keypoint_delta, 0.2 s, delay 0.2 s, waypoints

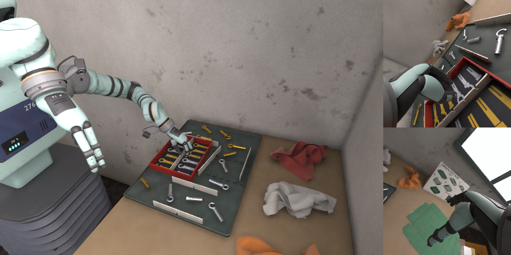R -203 256 315, 0 100 0, 69 0 -73, 81, tips 13 -10 103, 18 89 104, 3 90 105. L -59 577 681, 12 99 3, -89 9 45, 17, tips 13 -25 104, 20 -54 105, 5 -54 105. Camera 1439, -2 56 83, 100 4 0

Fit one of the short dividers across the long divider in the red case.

R500500500500500501501500502 L608499538493500495484503496t500500500i500501500m500501499
